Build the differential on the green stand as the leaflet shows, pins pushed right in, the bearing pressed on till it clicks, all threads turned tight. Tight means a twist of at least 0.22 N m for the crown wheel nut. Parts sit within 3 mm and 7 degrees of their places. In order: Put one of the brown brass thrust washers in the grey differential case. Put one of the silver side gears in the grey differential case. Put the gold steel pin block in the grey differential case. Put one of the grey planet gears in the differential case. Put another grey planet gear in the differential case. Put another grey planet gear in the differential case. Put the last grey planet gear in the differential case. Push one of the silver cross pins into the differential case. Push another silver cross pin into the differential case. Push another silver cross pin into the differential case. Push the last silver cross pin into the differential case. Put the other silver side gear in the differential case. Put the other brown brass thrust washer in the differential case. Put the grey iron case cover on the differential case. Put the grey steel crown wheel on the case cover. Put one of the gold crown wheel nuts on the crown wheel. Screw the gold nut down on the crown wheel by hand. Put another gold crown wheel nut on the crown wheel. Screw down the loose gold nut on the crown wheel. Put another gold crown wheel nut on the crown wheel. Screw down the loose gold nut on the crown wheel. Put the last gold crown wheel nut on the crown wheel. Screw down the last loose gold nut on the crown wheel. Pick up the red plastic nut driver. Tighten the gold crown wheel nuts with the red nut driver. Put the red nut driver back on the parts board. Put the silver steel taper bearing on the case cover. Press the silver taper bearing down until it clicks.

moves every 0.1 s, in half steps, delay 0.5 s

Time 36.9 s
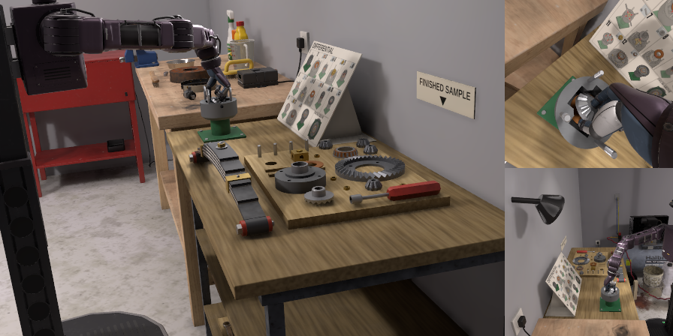C518 R461599741457590490587544521010t514525604i514557605m506537556r491536549l481535544e445538674

R493504499505500487500t502512497i502487497
R496504500505500487500t501507498m500500497r500500498l501500498
R497506499503500488500t500500501i500499500r500500498l500500498
R498508501502500486500t500498501i500501500r500501498
R499508503504500485500i500502500l500501500
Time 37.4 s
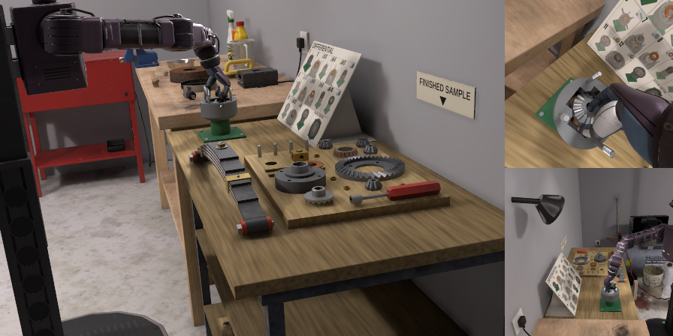C518 R462599741462592491590539521003t513530603i513554604m506537560r491534554l482533548e446537672

R499506503504500485500t500501500i500497500r500501500
R500502500502500486500t500503499i500496499
R499502498503500488500t500494502i499502502m499500506r500499505l500499505
R497502499502500490500r500499505l500499504e501510497
hold
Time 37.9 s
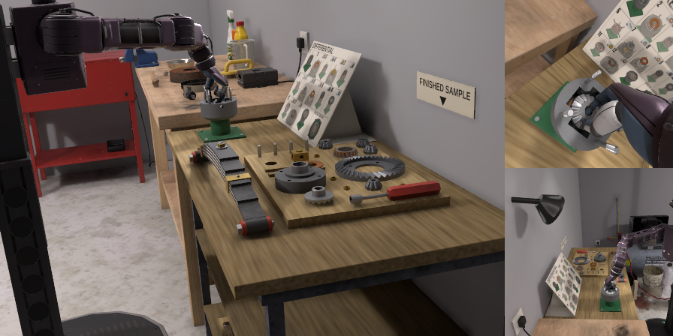C518 R462600741474596494594527523000t513532603i514551604m506537556r492534550l482533545e448537671

R497500499501500497500
hold
hold
hold
hold
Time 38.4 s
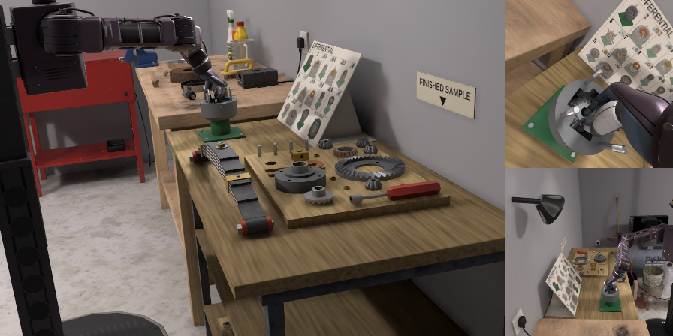C518 R462601741484599496596516523005t513527604i513553605m505536561r492533555l482533549e448538670

R498500501
hold
R498500501
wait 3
R497486499
R497472499
R497460499502500495500
R496456500502500490500
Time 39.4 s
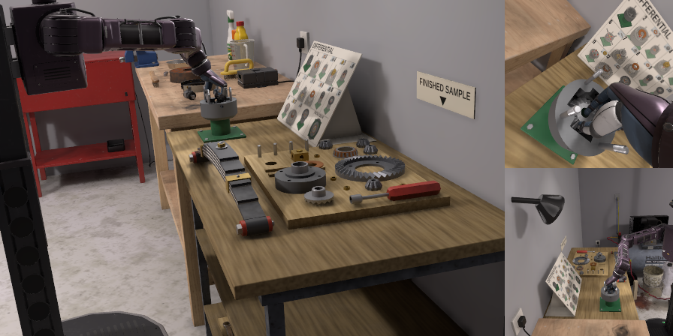C518 R462601741485599496596516523007t513526605i513553606m505537562r492533555l482533550e448538670

R496448500504500485500
R494444501505500482500e504458498
R494452501503500483500
R496466500503500488500e498468505
R496482500e499482503
Re499490503
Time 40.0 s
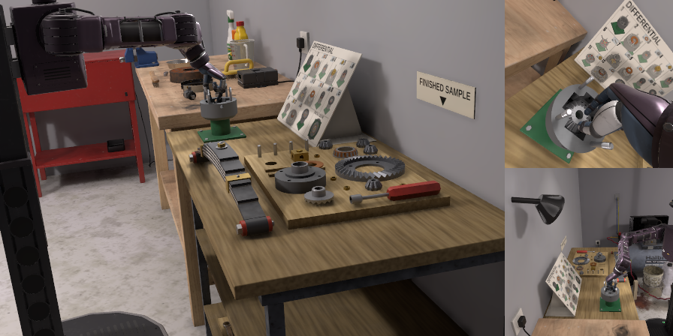C518 R462594741488599497596512523007t513526605i513553606m505537562r492533555l482533550e449534669

hold
hold
hold
hold
hold
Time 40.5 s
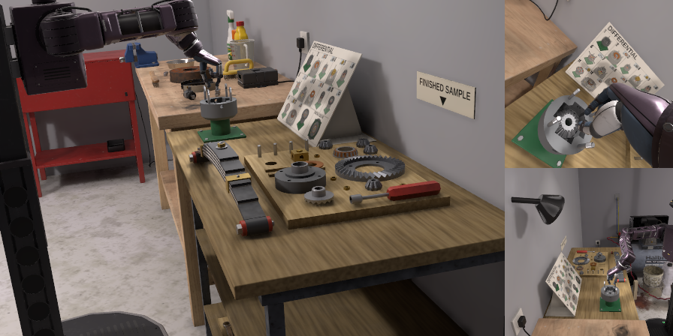C518 R462584741500600500597500523007t513526605i513553606m505537562r492533555l482533550e449526669

R507488488t500489500i500510500
R517476470t500482500i500517500e514466473
R530466448e520440453
R541464429500502500500e524442435
R551474413
R554486405
R556494404
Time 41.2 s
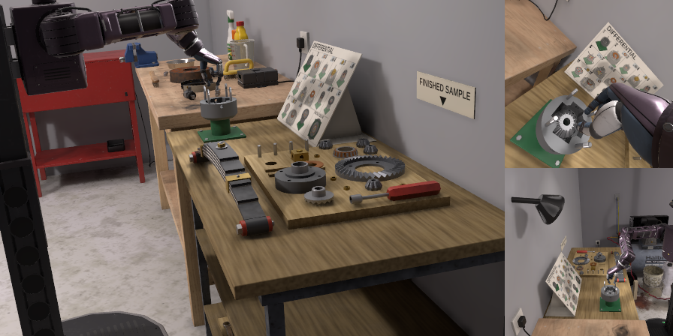C518 R463583740500600500597500524013t513521605i513557606m505537562r492533555l482533550e450525668

R558498403e519492406
R558498403
R556498404
R555498407499502498500
R557500406e497502415
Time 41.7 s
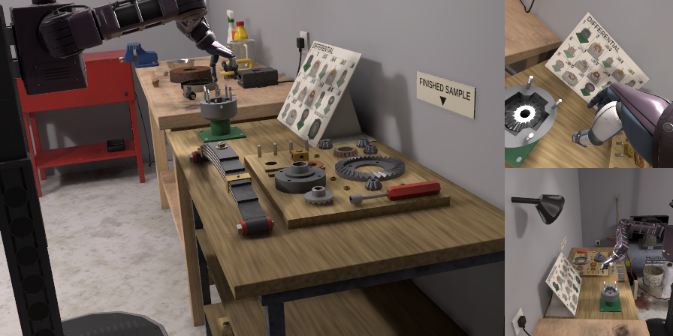C518 R475576719500600501597500523033t513508605i513570606m505537562r492533555l482533550e457515650

R556500404498502501500e491500418
R556498404e488504419
R556498404e485508423
R556500404e483506433
R557500406499502498500
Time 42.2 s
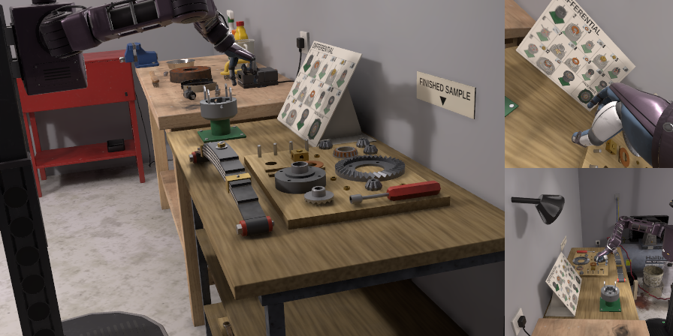C518 R493576692500600501598499522033t513508605i513570606m505537562r492533555l482533550e460515621

R557502406
R554516410
R551536416
R540564432e495530480
R529586450
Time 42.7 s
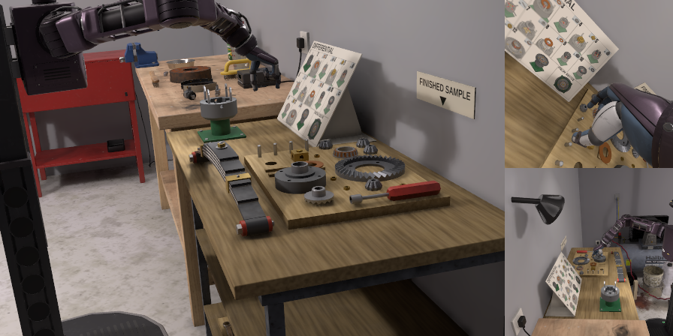C518 R508577667500600500598500521033t513508605i513570606m505537562r492533555l482533550e456516602

R519594466
R514590473
R509568482
R506544488
R500520496
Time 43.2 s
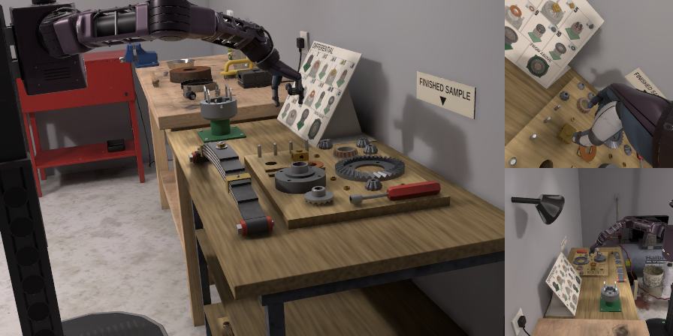C518 R520589647500600500598500521033t513508605i513570606m505537562r492533555l482533550e454523595

R499506498
hold
hold
hold
hold
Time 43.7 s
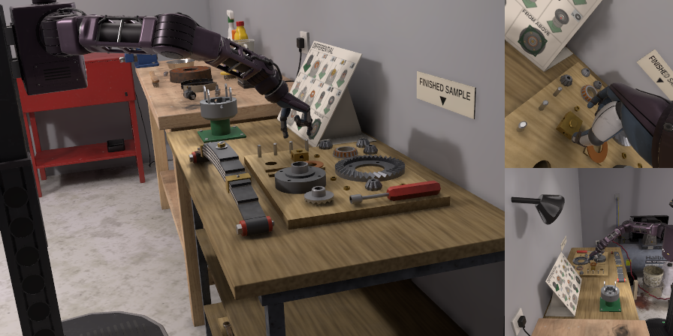C518 R523605643500600500598500521033t513508605i513570606m505537562r492533555l482533550e454532596

R496496502
R495496503
hold
hold
hold
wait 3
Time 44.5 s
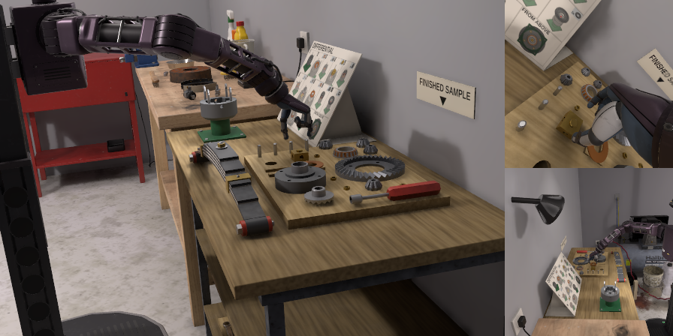C518 R523605643500600500598500521033t513508605i513570606m505537562r492533555l482533550e454532596

R498514501500502500500
R500530500
R501540502e506516517
R501542502
R500536500
R497530499500502500500
R498524501
R496520502t500505500i500496500
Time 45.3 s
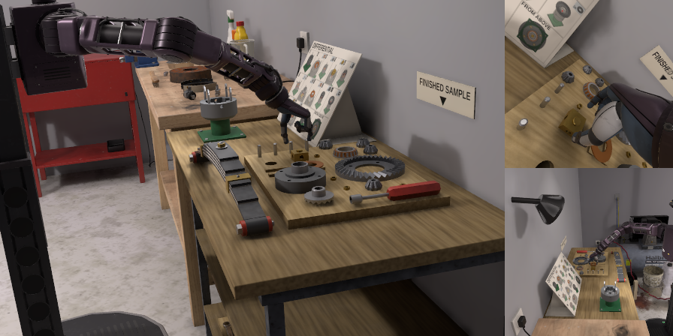C518 R523610642500600500598500520033t513508605i513570606m505537562r492533555l482533550e455534598

R498512501
Ri500496500
Rt500504500i500495500
Rt500504500i500495500
Rt500504500i500494500
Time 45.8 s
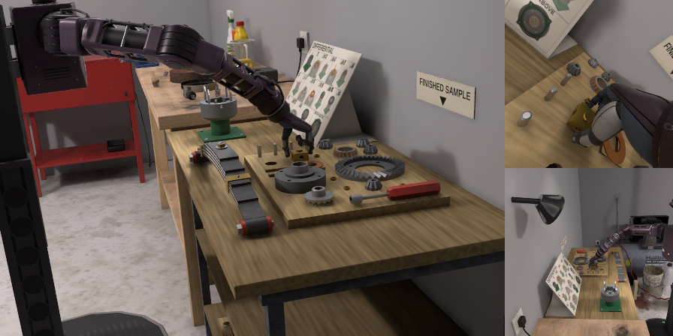C518 R523618642500600500598500519032t513508605i513570606m505537562r492533555l482533550e456539601

Rt500504500i500494500
Rt500504500i500496500
Rt500501500
Rt500507498i501492498m500500499r500500499
R498496501t500509498i501490498m501500498r500500498l500500498
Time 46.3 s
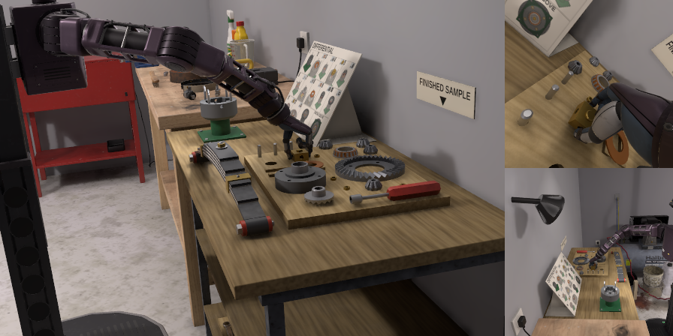C518 R523619643500600500598500519023t513515605i513563606m505537562r492533555l482533550e456539601

R498482501t500511498i501488497m501500497
R496466502t501511498i501488497r500500497l501500498
R495454504500498500500t501513498i501487497m500500497l501501498
R494446505t501514497r500500498
R493442508500496500500t501515497i501486497m500500497r500500498l500500498
R492434511500496500500t501516496i502485496r500500498l500500498
R488416517500492500500t501517496i502484496m500500497r500500498
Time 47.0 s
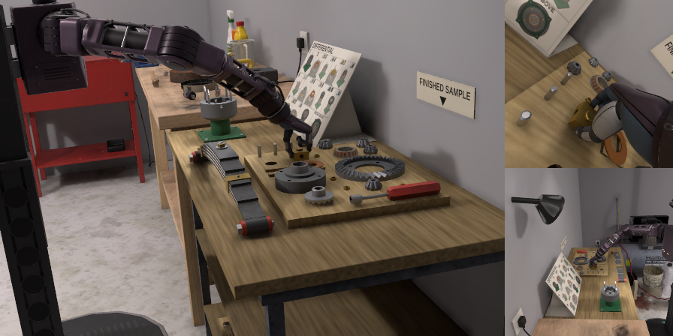C518 R523616643500600500598500519017t513518604i513558605m506537560r492533553l482533548e456538600

R484400523500490500500t502519495i503483495r500501498l500501498
R482388531500486500500e492442488
R476392538500484500500i503482495m500501498r500501498e493442495
R465412557500474500500e496456502
R453436578500464500500e501470511
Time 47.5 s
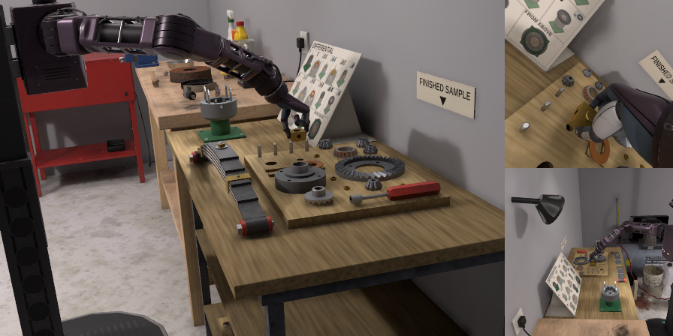C518 R522600645500600500597500523017t513518604i512558605m506537556r492533550l482534545e454530596

R447466592500458500500e509484523
R441484599500454500500e513492532
R438496603500454500500e516498539
R438498603500454500500e517500545
R438498603500452500500e517496554
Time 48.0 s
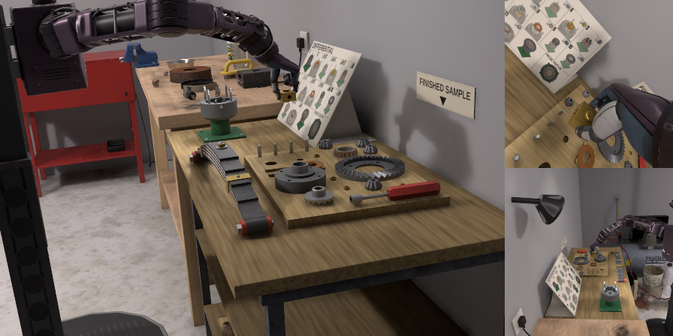C518 R515577657500600500591500542017t513519604i513558605m506538553r492534548l482535544e453518595

R436498602501452502500
R439496600501454502500
R438498601500454500500
R440498602502454499500
R438498603502452499500e509512573
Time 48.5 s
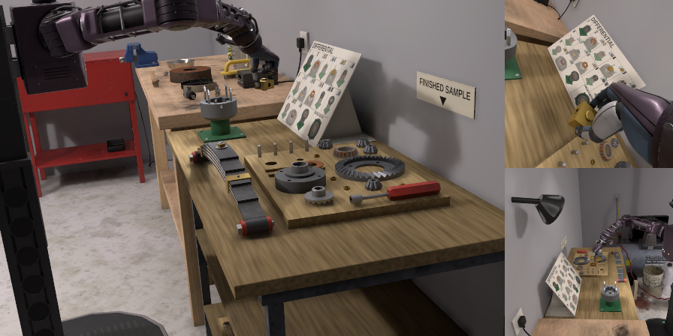C518 R500576683500600500566500575017t513519604i513558605m506538553r492534548l482535544e457517606

R439496600500452500500e505514580
R439496600500454500500e500520584
R438502601500454500500e495526591
R439508600502454499500e489532598
R446520590502458499500e483538590
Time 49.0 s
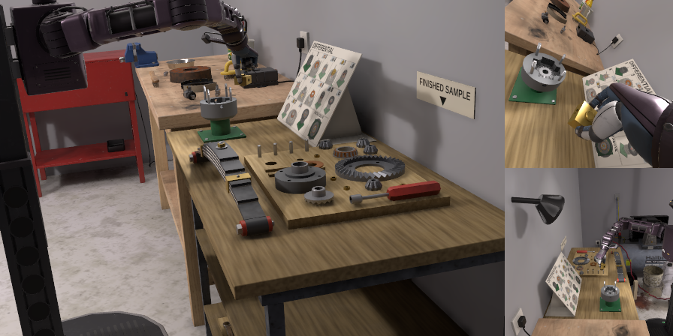C518 R485576709500600500529500596017t513519604i513558605m506538553r492534548l482535544e460519624

R455530573500466500500
R467530551500476500500
R476522534502484499500
R487510515502492499500
R495502504
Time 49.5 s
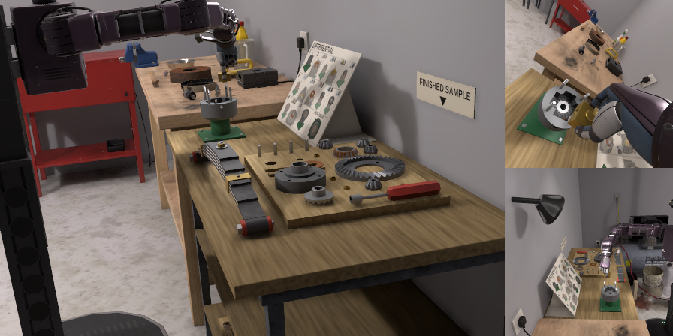C518 R470578734500600500489500599017t513519604i513558605m506538553r492534548l482535544e459526648

hold
hold
hold
hold
hold
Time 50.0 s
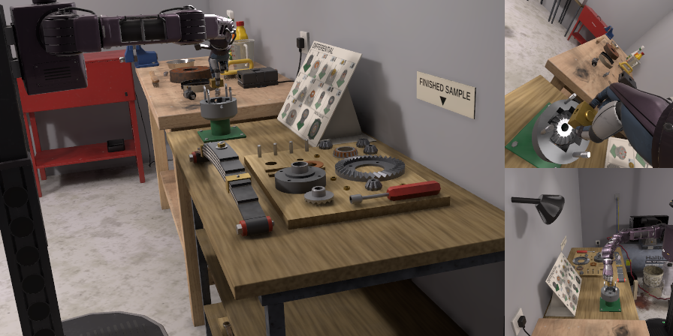C518 R465583742500600500476500597017t513519604i513558605m506538553r492534548l482535544e456532657

R497498499
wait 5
R497516499
R497536499502500499500
R497552499
R497554499503502496500
R496548500
R496534500
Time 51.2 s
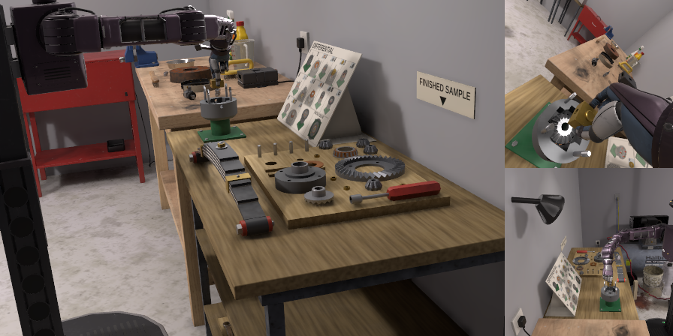C518 R465584742500600500476499597017t513519604i513558605m506538553r492534548l482535544e456533656

R496524500e497510504
R498516501t501514497i502487497r500501499l500500499e497504504
R498508501t500505499i500495499r500501500
Rt500499500i500501500r500499500l500500501
Rt500497500i500503500r500499500l500500501
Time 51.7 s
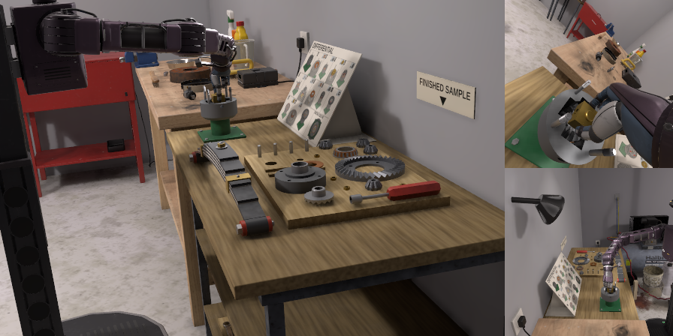C518 R465597742501600502477498597017t513519604i513558605m506538553r492534548l482535544e455541656

Rt500495500i500505500
Rt500492500i500509500m500499504r500500503l500500501
Ri500509500m500499506l501498503
Rt500497500i500505500m500499506r500501505
Rm500500505r500500505l500499502
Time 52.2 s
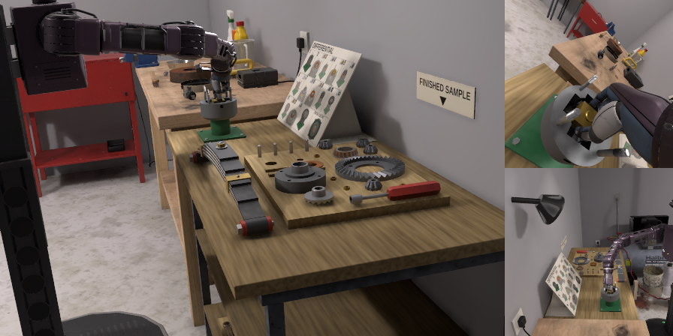C518 R465600742501600502477498597020t513516604i513560605m506538553r492534548l482535544e454541657

Rm500500504l500500501
Rl500500501
Rr500500501l500500501
Rr500500501l500500501
Rl500500501
